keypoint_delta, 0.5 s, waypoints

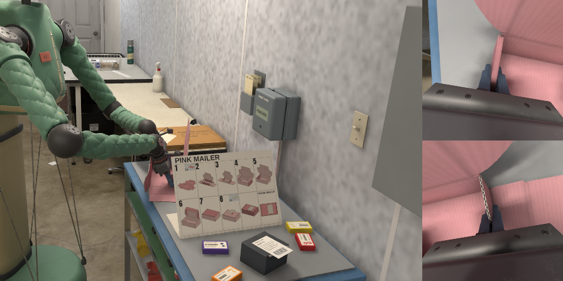R -122 867 1889, 42 91 3, 8 0 -100, 3. L -146 850 2113, 57 82 7, 6 4 -100, 10. Base. Camera 893, 2 33 95, 100 -6 0

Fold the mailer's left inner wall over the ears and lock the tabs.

R500507500499500495499500504 L502521493499500512499499502 B500500500
